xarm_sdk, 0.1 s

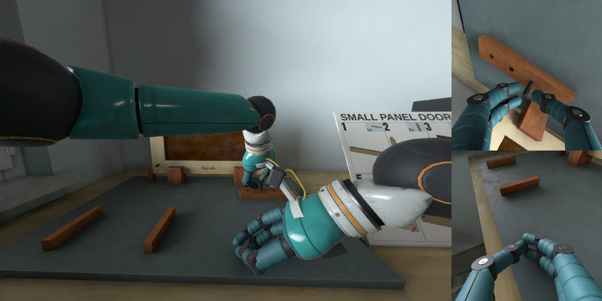R 417 -16 35, 30 70 -65, 92 -38 2, 0, tips 0 -7 144, 12 2 146, -12 1 143. L 637 -78 60, 55 -16 -82, -34 86 -39, 14, tips 0 16 145, 12 -15 147, -12 -15 147. Base. Head 3 10. Camera 200 5 237, 98 5 -18, 5 -100 0
right.set_servo_cartesian([416.5, -15.6, 35.2, 178.6, -49.5, 68.6])
right.set_gripper_position(0)
right.move_thumb(0.0, -6.8, 144.2)
right.move_index(11.5, 1.9, 146.2)
right.move_middle(-11.5, 1.4, 142.7)
left.set_servo_cartesian([636.5, -78.4, 60.4, -154.6, 24.8, -147.2])
left.set_gripper_position(97)
left.move_thumb(0.0, 16.3, 145.1)
left.move_index(11.5, -15.3, 146.7)
left.move_middle(-11.5, -15.0, 146.7)
base.move(0.0, 0.0, 0.0)
head.move(2.8, 10.3)

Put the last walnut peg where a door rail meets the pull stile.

right.set_servo_cartesian([413.5, -16.4, 19.0, 179.9, -48.1, 67.6])
right.move_thumb(0.0, -5.6, 143.7)
right.move_index(11.5, 2.1, 145.9)
right.move_middle(-11.5, 3.8, 146.3)
left.set_servo_cartesian([637.3, -78.5, 59.8, -154.6, 24.7, -147.2])
left.set_gripper_position(53)
left.move_thumb(0.0, 12.5, 145.4)
left.move_index(11.5, -11.4, 146.5)
left.move_middle(-11.5, -10.9, 146.5)
base.move(0.1, 0.0, 0.0)
head.move(2.7, 10.3)
